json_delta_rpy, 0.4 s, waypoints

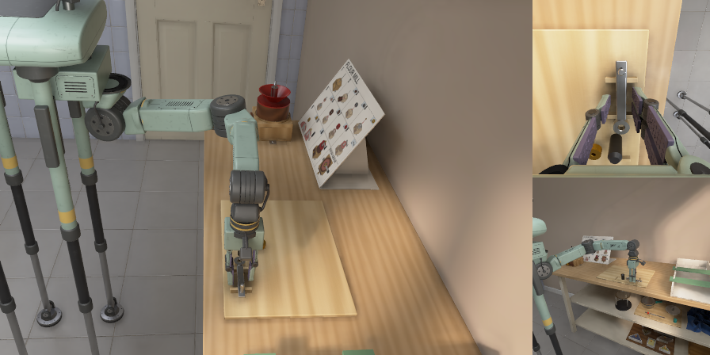R 579 -479 889, 0 -1 -100, -100 1 0, 34. Base. Camera 487 -1272 1710, 13 81 -57, 99 -10 8

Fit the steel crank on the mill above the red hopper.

{"arm": {"position": {"x": 0.4, "y": 0.0, "z": -0.3}, "grip": 0.00}, "base": {"forward": 0.0, "left": -0.2, "turn_left": 0.0}}
